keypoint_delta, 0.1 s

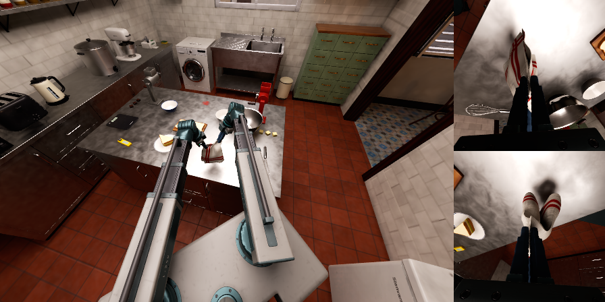R -47 676 623, -39 92 -2, 52 20 -83, 2. L -126 676 577, 20 92 33, -50 -19 85, 4. Camera 891, 0 78 63, 100 0 0

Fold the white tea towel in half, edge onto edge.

R480500488508504515503502502 L467502524523505472510501476
